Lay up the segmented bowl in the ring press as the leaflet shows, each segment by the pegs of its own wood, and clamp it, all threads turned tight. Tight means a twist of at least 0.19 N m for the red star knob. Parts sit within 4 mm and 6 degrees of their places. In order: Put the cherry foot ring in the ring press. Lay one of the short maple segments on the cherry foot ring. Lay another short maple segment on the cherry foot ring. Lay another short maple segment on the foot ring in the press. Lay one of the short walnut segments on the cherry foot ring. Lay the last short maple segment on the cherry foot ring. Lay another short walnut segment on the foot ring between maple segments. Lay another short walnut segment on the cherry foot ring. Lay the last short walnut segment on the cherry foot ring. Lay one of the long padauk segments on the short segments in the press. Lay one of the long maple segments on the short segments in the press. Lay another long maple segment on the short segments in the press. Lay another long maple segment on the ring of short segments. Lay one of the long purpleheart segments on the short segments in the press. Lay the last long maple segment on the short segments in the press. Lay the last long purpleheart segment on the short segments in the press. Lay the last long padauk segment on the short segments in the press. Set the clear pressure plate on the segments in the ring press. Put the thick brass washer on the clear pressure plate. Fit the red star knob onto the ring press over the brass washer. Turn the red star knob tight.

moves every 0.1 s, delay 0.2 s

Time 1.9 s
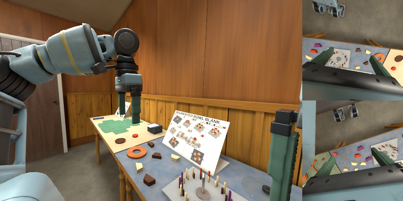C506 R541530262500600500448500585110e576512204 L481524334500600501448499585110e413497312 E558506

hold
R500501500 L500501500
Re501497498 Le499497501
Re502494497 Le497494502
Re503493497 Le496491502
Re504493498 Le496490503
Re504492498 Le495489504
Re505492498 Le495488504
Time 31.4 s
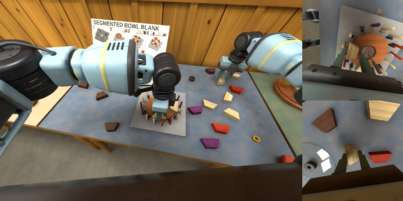C553 R601607367500600500596500470033e608549291 L508598307500600502518498598043e433537294 E496553

R447484481500525500500e504493498 L460495493500494500500
R443485479499528500500e498495501 L450500490499493500500
R441487479499529501500e492495506 L444502489500493500500
R441490479499529501500e489496507 L442506489500492501500
R441489478500529501500e485496510 L443508489499492501500
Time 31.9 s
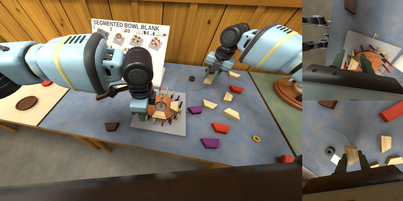C553 R575598358501600500574500433033e611545289 L489595304500600501508499600047e416533291 E496553

R442490478500529500500e480497512 L448512490499492501500
R442492478499529500500e478497512 L454515491500493501500
R442494479499529501500e473497514 L467515493500495500500
R442495479499529501500e471498513 L480514495
R445496480500527500500 L491508499500499500500
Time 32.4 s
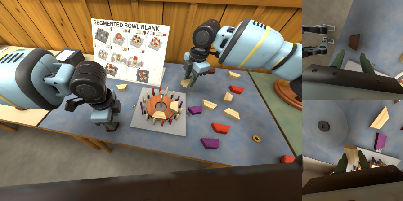C553 R542593346500600500529500404033e602542295 L461600298499600502494498600047e389536278 E496553

R450499481500525500500
R461502486500520500500
R474503491500513500500
R488503495500507501500
R497501499500502501500
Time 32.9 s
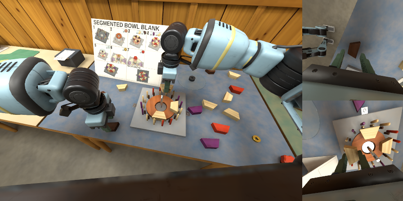C553 R516593336501600500485500401033e586543301 L457604297499600501493499600047e385538275 E496553

hold
hold
R499508501 L499509500
R499516501 L497518501
R499521501 L498518501500501500500
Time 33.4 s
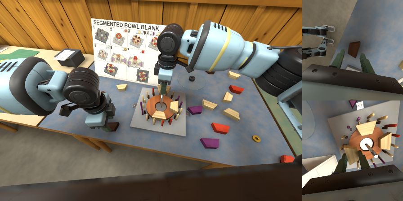C553 R514593336500600500481500402033e584543302 L457604297499600502493498600047e385538275 E496553

R500520501e500505500 L499513500
R501515500e498503501 L500508499
R501508501 L500504500
R500503501
hold
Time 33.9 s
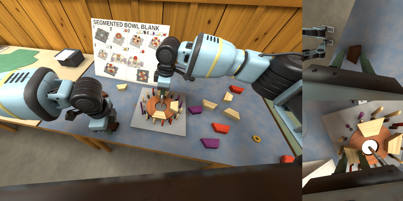C553 R514603336500600500482500402033e583547302 L456611297499600501493499600047e384542275 E496553

R500500500500500499510 L500500500500500500460
L500500500500500500460
L500500500500500500461
hold
hold
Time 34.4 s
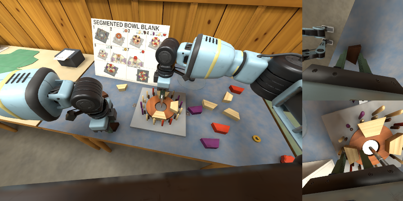C553 R514603336501600500482500402043e583547302 L456611297499600501493499600033e385542275 E496553

hold
R500488500 L500492500
R501478500 L502483502500499500500
R507478502500498500500 L509479508500496500500
R516485505500497500504 L519478515500493500500e519487514
R532491510500495501500 L530476523500490501500e531483521
R547495515500493500500 L538474530500488501500
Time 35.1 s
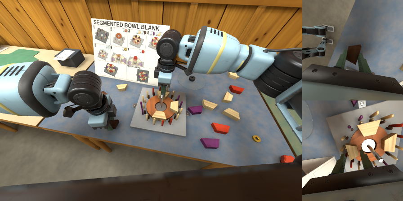C553 R516596337501600500483500401043e584544302 L458606299499600502491498600033e386540276 E496553

R557498518500491500500 L543475533500486500500
R561502518500491500500e537499484 L543479534500485499500
R563502519500491500500e533498484 L544483536501485499500
R562501519500490500500e529500484 L545488535501485500500
R559502518500490500500e524500485 L544496534501486500500
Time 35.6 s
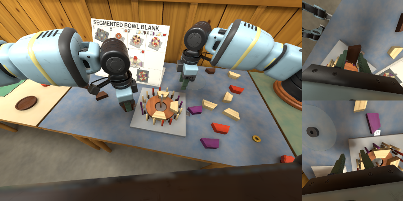C553 R541594344500600500496500400047e600543295 L478592315499600501467499595033e407533288 E496553

R554503517500491500500 L539504531501487500500
R541501514501494500500 L528508523501490500500
R527502508501496499500 L517511514501494500500
R514500504 L508507508501497500500
hold
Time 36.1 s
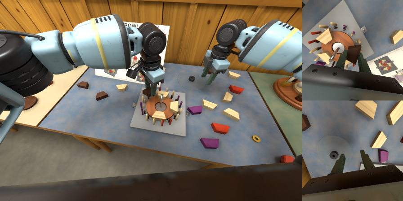C553 R571595354499600500512500401047e612543289 L499591332498600500445499584033e433534294 E496553

hold
hold
hold
L500508499
L501516499499500499500
L501519499
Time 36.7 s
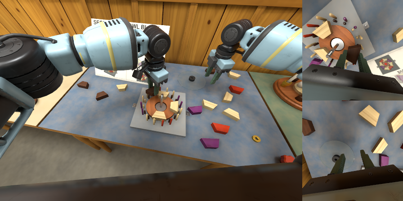C553 R575595355500600500514500401047e613543288 L502593334498600501443498582033e436535294 E496553

L501518499e502507501
L501514500
L501508502
R500500500 L501505502
L501504501500500500510
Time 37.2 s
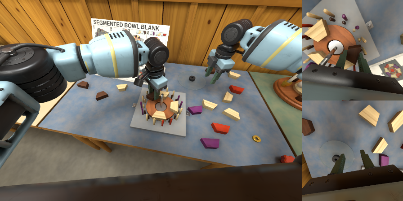C553 R574595355500600500514500401047e613543288 L502601333499600500443499582033e437539294 E496553

hold
hold
hold
hold
hold
